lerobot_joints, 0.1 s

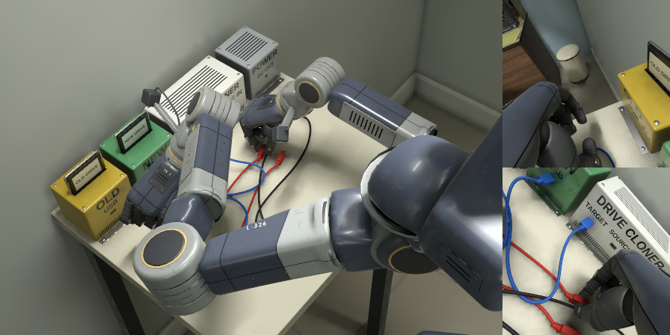R joints -62 45 50 67 -25 -62 -12, 546 112 18, 0 0 -100, 89 45 0, 0, tips 15 37 125, 16 56 126, 7 43 71, -10 40 63, -21 39 57. L joints 50 74 -97 87 37 -106 147, 517 383 84, 29 12 -95, 27 -96 -4, 10, tips 18 -29 106, 18 -65 108, 6 -44 74, -10 -40 66, -21 -39 59. Torso joints 568. Base. Camera -226 610 1112, 53 -32 -78, -59 -80 -7
{"right_j1.pos": -61.6, "right_j2.pos": 44.6, "right_j3.pos": 49.8, "right_j4.pos": 67.5, "right_j5.pos": -25.4, "right_j6.pos": -61.8, "right_j7.pos": -12.2, "right_grip.pos": 0, "right_thumb_x.pos": 14.9, "right_thumb_y.pos": 37.5, "right_thumb_z.pos": 124.7, "right_index_x.pos": 15.9, "right_index_y.pos": 56.0, "right_index_z.pos": 126.0, "right_middle_x.pos": 6.6, "right_middle_y.pos": 43.4, "right_middle_z.pos": 70.7, "right_ring_x.pos": -9.8, "right_ring_y.pos": 40.1, "right_ring_z.pos": 62.9, "right_little_x.pos": -20.7, "right_little_y.pos": 39.2, "right_little_z.pos": 56.6, "left_j1.pos": 50.1, "left_j2.pos": 73.7, "left_j3.pos": -96.9, "left_j4.pos": 86.7, "left_j5.pos": 37.2, "left_j6.pos": -105.5, "left_j7.pos": 147.5, "left_grip.pos": 11, "left_thumb_x.pos": 17.6, "left_thumb_y.pos": -28.9, "left_thumb_z.pos": 106.3, "left_index_x.pos": 18.0, "left_index_y.pos": -64.8, "left_index_z.pos": 107.9, "left_middle_x.pos": 6.3, "left_middle_y.pos": -43.6, "left_middle_z.pos": 74.2, "left_ring_x.pos": -9.9, "left_ring_y.pos": -40.4, "left_ring_z.pos": 66.0, "left_little_x.pos": -21.4, "left_little_y.pos": -38.8, "left_little_z.pos": 59.5, "t1.pos": 567.9, "forward.pos": 0.0, "left.pos": 0.0, "turn_left.pos": 0.0}

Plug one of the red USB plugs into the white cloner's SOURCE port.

{"right_j1.pos": -62.2, "right_j2.pos": 45.6, "right_j3.pos": 51.1, "right_j4.pos": 68.1, "right_j5.pos": -26.3, "right_j6.pos": -62.5, "right_j7.pos": -13.1, "right_grip.pos": 0, "right_thumb_x.pos": 17.0, "right_thumb_y.pos": 52.8, "right_thumb_z.pos": 119.9, "right_index_x.pos": 18.3, "right_index_y.pos": 41.2, "right_index_z.pos": 120.4, "right_middle_x.pos": 6.6, "right_middle_y.pos": 43.4, "right_middle_z.pos": 67.7, "right_ring_x.pos": -9.8, "right_ring_y.pos": 40.1, "right_ring_z.pos": 59.9, "right_little_x.pos": -20.2, "right_little_y.pos": 40.2, "right_little_z.pos": 54.3, "left_j1.pos": 50.1, "left_j2.pos": 73.7, "left_j3.pos": -96.9, "left_j4.pos": 86.8, "left_j5.pos": 37.2, "left_j6.pos": -105.5, "left_j7.pos": 147.5, "left_grip.pos": 11, "left_thumb_x.pos": 17.6, "left_thumb_y.pos": -28.7, "left_thumb_z.pos": 106.3, "left_index_x.pos": 18.0, "left_index_y.pos": -64.9, "left_index_z.pos": 107.8, "left_middle_x.pos": 6.5, "left_middle_y.pos": -42.9, "left_middle_z.pos": 74.2, "left_ring_x.pos": -9.9, "left_ring_y.pos": -40.4, "left_ring_z.pos": 65.7, "left_little_x.pos": -20.9, "left_little_y.pos": -38.7, "left_little_z.pos": 59.3, "t1.pos": 567.8, "forward.pos": 0.1, "left.pos": 0.0, "turn_left.pos": 0.0}
